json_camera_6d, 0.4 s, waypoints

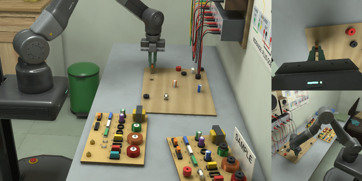R 79 -126 1731, 0 89 46, 100 3 -6, 9. Base. Camera 735, 1 -89 -46
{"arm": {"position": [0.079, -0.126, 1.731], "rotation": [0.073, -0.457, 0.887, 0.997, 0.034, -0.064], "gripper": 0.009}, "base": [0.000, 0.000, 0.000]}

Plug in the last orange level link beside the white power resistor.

{"arm": {"position": [0.058, -0.140, 1.670], "rotation": [0.313, -0.431, 0.846, 0.950, 0.149, -0.276], "gripper": 0.006}, "base": [0.000, 0.000, 0.000]}
